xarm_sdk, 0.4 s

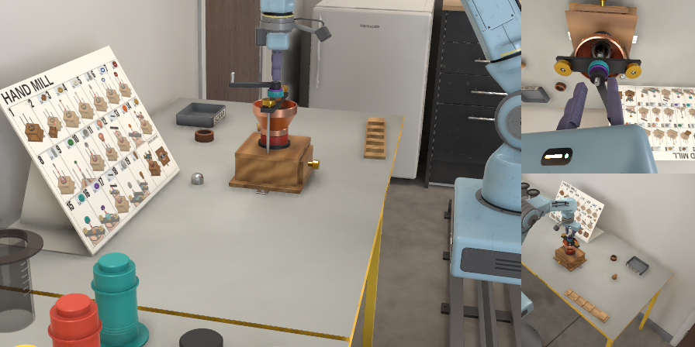R 556 13 986, 0 0 -100, -27 96 0, 32. Base. Camera 230 1432 1312, 23 -91 -35, -97 -25 2
arm.set_servo_cartesian([555.7, 13.3, 986.5, 179.9, -0.1, -164.2])
arm.set_gripper_position(373)
base.move(0.0, 0.0, 0.0)

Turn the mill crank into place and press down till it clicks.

arm.set_servo_cartesian([555.9, 10.0, 970.4, 180.0, -0.1, -164.6])
arm.set_gripper_position(0)
base.move(0.0, 0.1, 0.0)
